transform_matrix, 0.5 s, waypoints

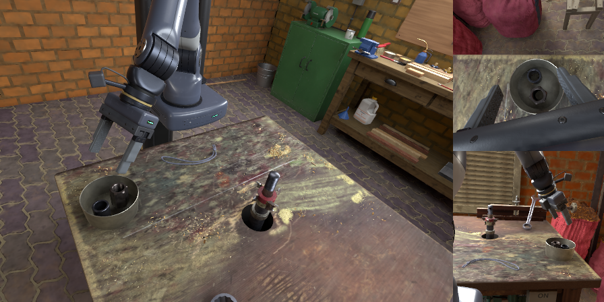R 404 -388 162, 16 -57 -80, -96 -26 -1, 80. Camera 822 -488 529, -54 57 -62, 62 77 16
matrix: 0.206 -0.965 0.164 0.404 -0.775 -0.263 -0.575 -0.388 0.598 -0.008 -0.802 0.162; gripper: 0.080

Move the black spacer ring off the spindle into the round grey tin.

done
